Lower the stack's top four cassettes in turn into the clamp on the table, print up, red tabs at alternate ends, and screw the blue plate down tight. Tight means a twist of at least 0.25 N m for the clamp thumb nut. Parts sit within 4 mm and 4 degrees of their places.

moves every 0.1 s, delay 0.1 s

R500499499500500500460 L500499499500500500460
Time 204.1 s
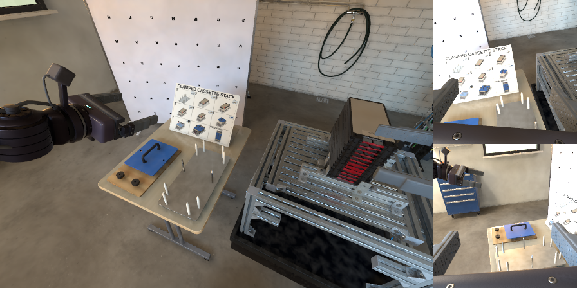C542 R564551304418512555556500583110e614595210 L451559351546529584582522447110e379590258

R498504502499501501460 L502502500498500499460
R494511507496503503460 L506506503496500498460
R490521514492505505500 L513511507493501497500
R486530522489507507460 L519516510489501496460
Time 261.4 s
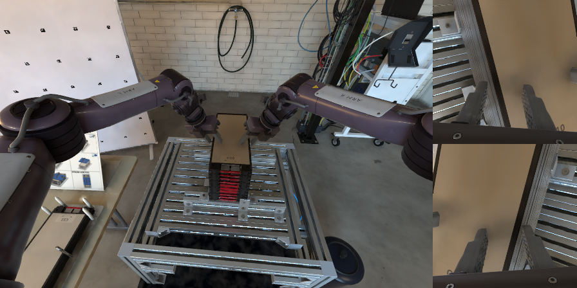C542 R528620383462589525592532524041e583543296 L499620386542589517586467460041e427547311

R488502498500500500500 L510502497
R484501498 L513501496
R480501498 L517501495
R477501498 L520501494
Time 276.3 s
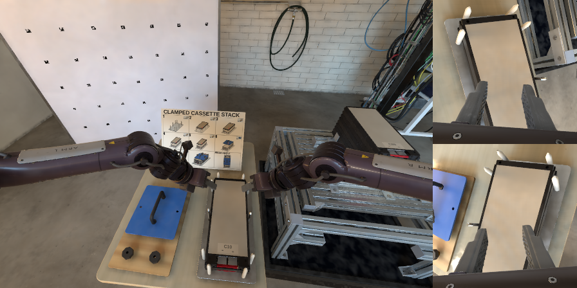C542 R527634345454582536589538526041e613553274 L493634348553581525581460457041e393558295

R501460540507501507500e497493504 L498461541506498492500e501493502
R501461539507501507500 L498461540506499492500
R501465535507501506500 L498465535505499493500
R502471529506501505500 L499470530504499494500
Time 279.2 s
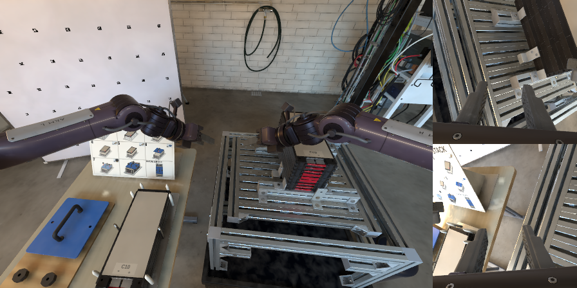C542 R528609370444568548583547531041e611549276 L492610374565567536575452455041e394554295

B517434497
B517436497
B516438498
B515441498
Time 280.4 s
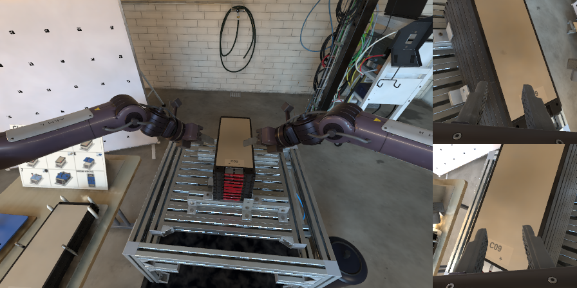C542 R528610370444567548583547531041e609549275 L492610374564567536575452455041e391553295

B504488500
B502494500
hold
hold
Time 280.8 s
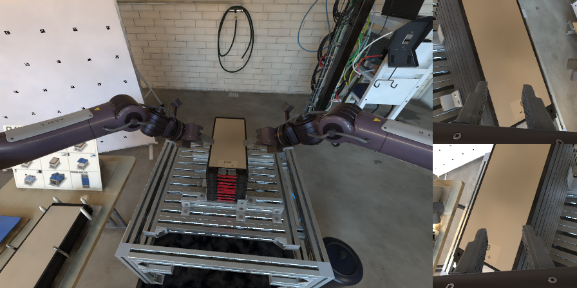C542 R528609370444568548583547531041e610549276 L492610374564567536575452455041e393553295

hold
hold
hold
R495500496500502497460 L504500500500502500500
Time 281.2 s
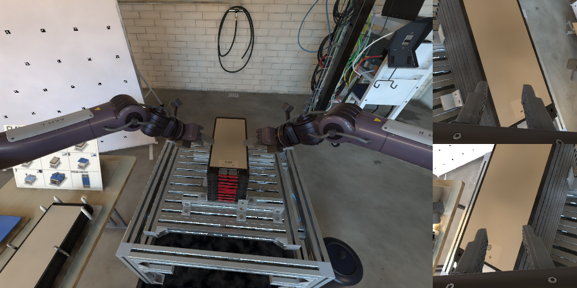C542 R528609370444568548583547531041e611549276 L492610374565567536575452455041e394554295

R487502493500505494500 L508500501501504500500
R479503490501508491500 L513501502501507500500
R474504487501510489500 L516502504501509500500
R472504485501512487500 L518502504502510501500
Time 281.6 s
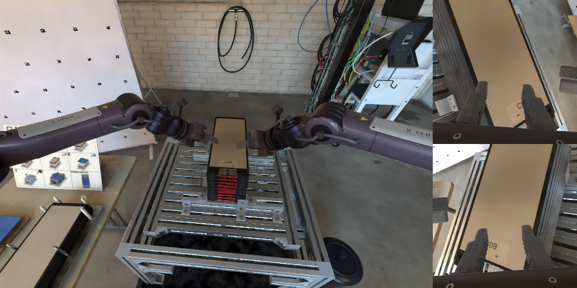C542 R520611367459573554591536521026e606546281 L498610376568567530570452447041e399554299

R472504485501512486500 L519502504502510501500
R472504484501512486500 L519501504502510500500
R472504484501512486500 L519501504502510500500
R471503485501512487500e437489526 L519502504502510500500
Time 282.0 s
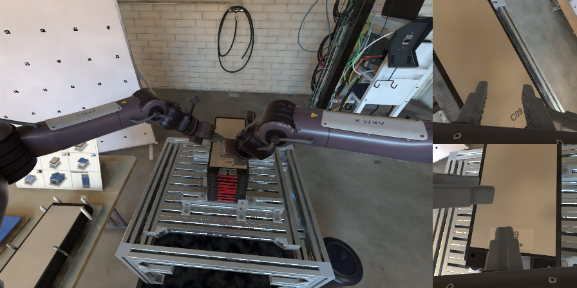C542 R509613361482578559598518506000e593542291 L505612377571567522563454437041e405553303

R470504485501511488500e432492521 L519502504502510501500
R467507489500508490500e431493514 L519502504502509501500
R464511493500506493500e436496507 L518502504501509500500
R469514497e452503503 L515506503501508500500
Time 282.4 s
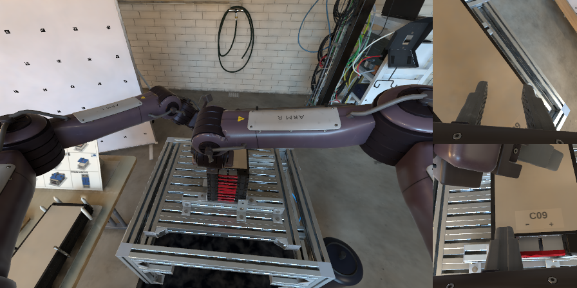C542 R493617356505579561600501491000e558538300 L515613380574567511551456426041e419553309

R478517499 L511509502501505500500
R489517499 L507514500501502501500
R500515498 L503517499
R509512494 L501515498500500500500
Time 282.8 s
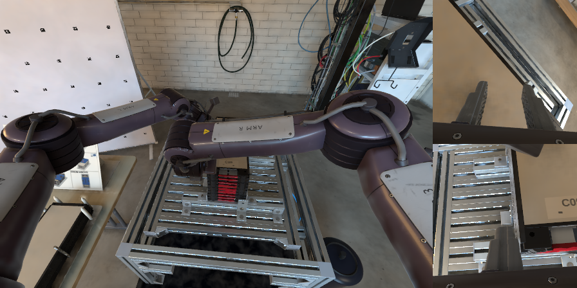C542 R487623356506579561600500490000e550540301 L518618381574567508548458423041e424554310

R517509490 L500511498
R526505487 L500510498
R535504485 L499510499
R541504487499501499500
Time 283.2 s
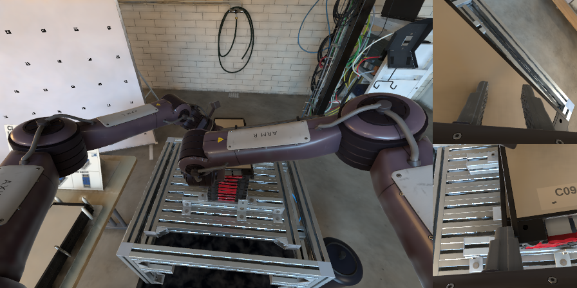C542 R494626353504578562600501491000e557542302 L519620381575565509546458422039e425556311

R543504490
R544504494e535495493
R544503498
R543502503
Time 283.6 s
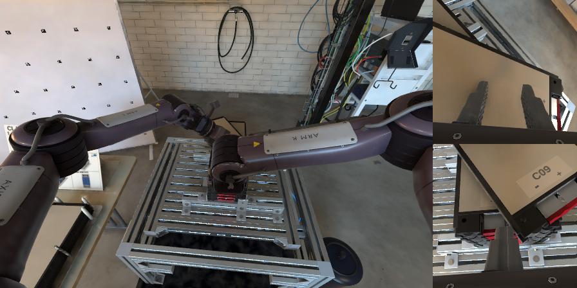C542 R510627349505578562600501491000e571539300 L519620382575565509546458422039e425557311

R543502507e539505487
R542502512
R540502516
R537502520
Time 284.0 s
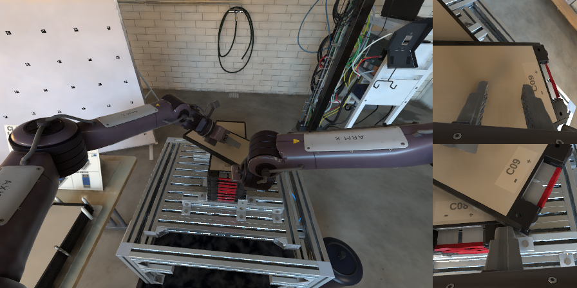C542 R527627352505579562600501491000e587540294 L518620382575565510546458422040e425557312

R535501524
R532501529
R529500531
R524500533
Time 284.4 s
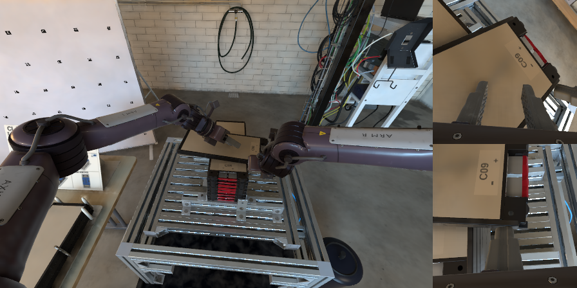C542 R540627362505579561600500491000e597541288 L518620383575565510547459422040e425557311

R519498537e496501503
R514498538e490501507
R510498539
R505498540
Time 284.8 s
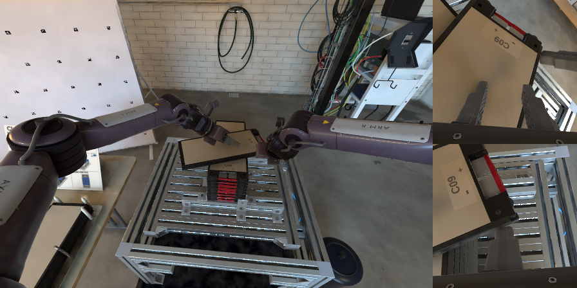C542 R549627380506579560600500491000e595542290 L517620383575566511547459422040e424556311

R501498540
R496498540
R491498539
R487498537
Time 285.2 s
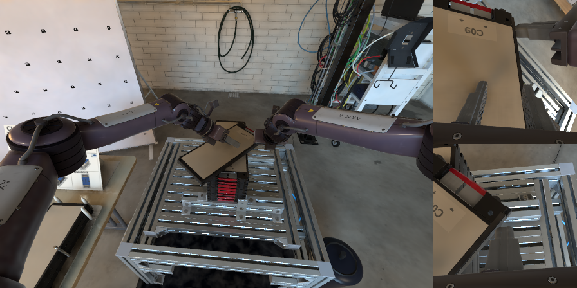C542 R548627394506580560600500491000e587544295 L517620383574566511548459422040e424556311

R483498535
R478498533
R475498530
R476499524
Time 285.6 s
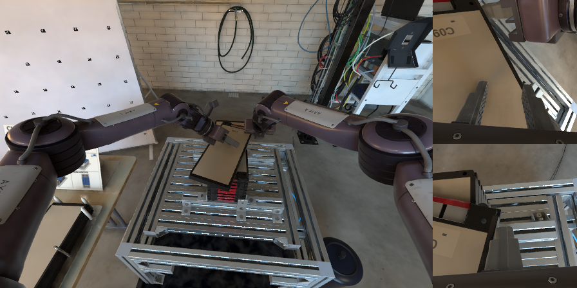C542 R541627409506580560600500490000e569550301 L517620383574566511548459422041e424556311

R479499517
R487498508 L502507492
R496497501 L503503492
R505496494 L503495493
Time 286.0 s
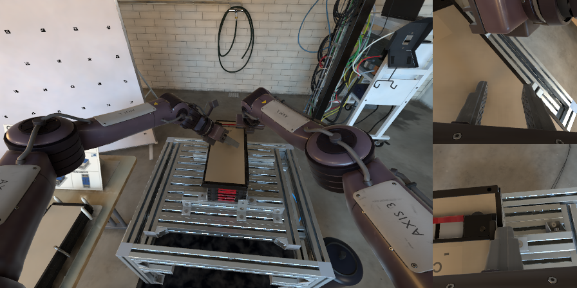C542 R535627416506579561600500490000e551556302 L517620382574566511548459422041e424556310

R510494487501500500540 L502486492497500501500
R512487477500500500540 L496481493498498502500
R508481469500499501540 L489485491497495504500
R503479463498498502540e538477491 L484492490496493506500
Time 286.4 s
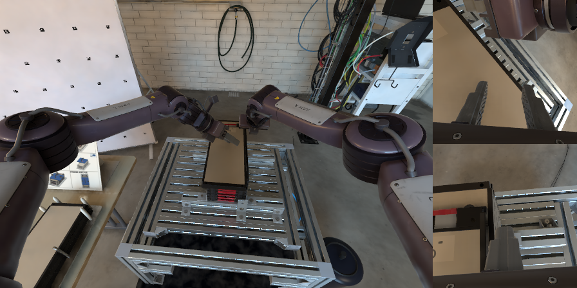C542 R537623409506579561600500490000e563550301 L515615379572569510551458425041e422553309

R497482459496496503540e533479489 L481496489496491507500
R492488459493493505500e528486489 L479498489495490507500
R489493461490490508500e524493490 L479499488495491507500
R488495462489489509500e522496490 L479499488495491508500
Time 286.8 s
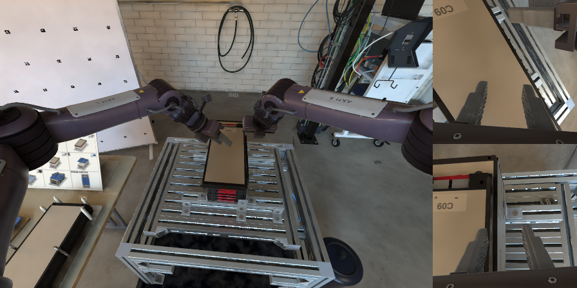C542 R535616393496583556600506499041e581540296 L507613375563577514565459436041e415549308

R487496461489488509500 L480498488495491508500
R487496460489488509500 L480498488496491507500
R487496461489488509500 L480498488496491507500
R487496463490489508500 L480499489496491507500
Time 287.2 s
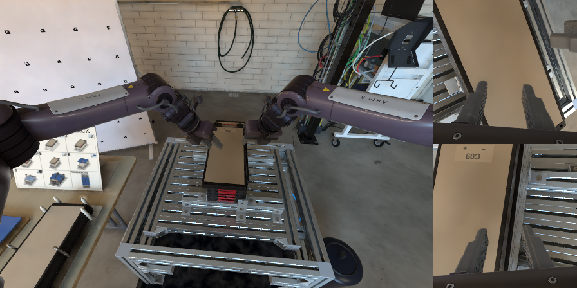C542 R529614374473589538596522516041e593539290 L496613370550585517579464450041e409545304

R489496467491490508500 L483499490496492507500
R493498478493493506500 L488499493497495505500
R496499488496496503500 L494499495498497502500
R498500494498498501500
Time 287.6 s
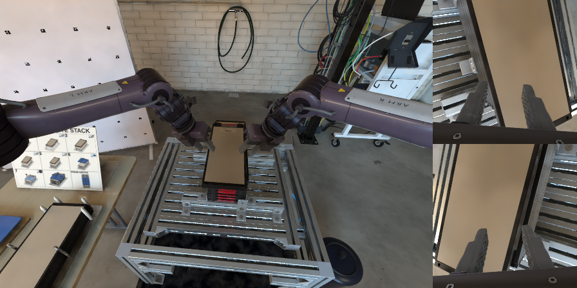C542 R525613365462589526592532523041e597540287 L491613368542589517585468459041e407543304

hold
hold
hold
R500507505 L503507505
R499516511 L505516511500501500500
